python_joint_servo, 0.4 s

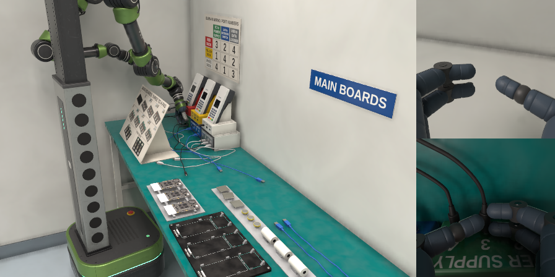R joints -40 23 46 -32 -95 -39, 468 15 818, 11 -2 -99, 7 100 -1, 3, tips 0 -10 128, 12 10 130, -12 10 131. L joints 1 -51 142 -1 -31 1, 390 232 1212, 98 3 19, 19 1 -98, 21, tips 0 19 129, 12 -19 130, -12 -18 131. Torso joints 791. Base. Camera -471 -1793 1557, 48 79 -38, 85 -52 0
right.servo_j([-0.699, 0.393, 0.796, -0.558, -1.654, -0.673])
right.gripper.move(0.003)
right.move_thumb(0.000, -0.010, 0.128)
right.move_index(0.012, 0.010, 0.130)
right.move_middle(-0.012, 0.010, 0.131)
left.servo_j([0.025, -0.881, 2.485, -0.016, -0.539, 0.015])
left.gripper.move(0.021)
left.move_thumb(0.000, 0.019, 0.129)
left.move_index(0.012, -0.019, 0.130)
left.move_middle(-0.012, -0.018, 0.131)
torso.move(0.791)
base.move(0.000, 0.000, 0.000)

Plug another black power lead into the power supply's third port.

right.servo_j([-0.679, 0.430, 0.739, -0.566, -1.625, -0.673])
right.gripper.move(0.000)
right.move_thumb(0.000, 0.000, 0.120)
right.move_index(0.012, -0.001, 0.124)
right.move_middle(-0.012, -0.001, 0.124)
left.servo_j([0.020, -0.876, 2.483, -0.024, -0.544, 0.024])
left.move_thumb(0.000, 0.020, 0.128)
left.move_middle(-0.012, -0.019, 0.131)
